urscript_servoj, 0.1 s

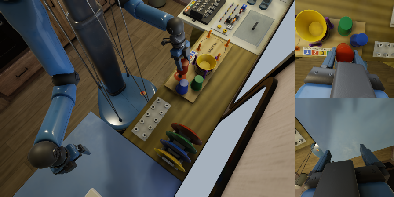R joints 34 7 107 0 -113 -34, 399 -431 943, 0 0 -100, 0 -100 0, 94. L joints 7 -27 126 0 -76 -1, 352 248 896, 39 4 -92, 11 -99 0, 53. Torso joints 766. Base. Camera 644 -232 1671, -32 24 -91, 66 75 -3
servoj([0.5951, 0.1166, 1.8626, -0.0001, -1.9795, -0.5950]) # right
rq_move(0) # right
servoj([0.1206, -0.4749, 2.1953, 0.0028, -1.3181, -0.0089]) # left
rq_move(110) # left
set_torso([0.766])
set_base([0.000, 0.000, 0.0000])

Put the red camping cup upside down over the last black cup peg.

servoj([0.1235, -0.4781, 2.1085, 0.0041, -1.2290, -0.0118]) # left
rq_move(125) # left
set_base([0.000, 0.000, -0.0003])
